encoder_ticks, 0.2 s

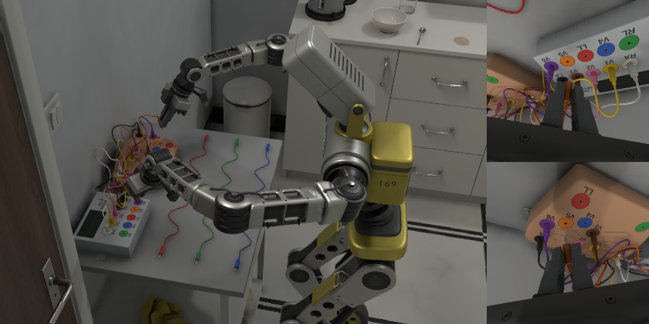R joints 100 40 -103 73 95 -56 -1, 636 -221 135, 46 21 -87, -55 83 -9, 11. L joints 101 31 -105 76 94 -55 6, 623 122 133, 43 -25 -87, 63 77 8, 11. Torso joints 363. Base. Camera 135 1433 1436, 11 -75 -65, -99 -15 1
3187,2505,872,2883,3125,1411,2037,11,3198,2396,854,2911,3117,1427,2115,11,363,0,0,2048

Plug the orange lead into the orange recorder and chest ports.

3129,2515,883,2882,3095,1522,2086,0,3147,2408,853,2923,3057,1538,2192,0,363,0,0,2048
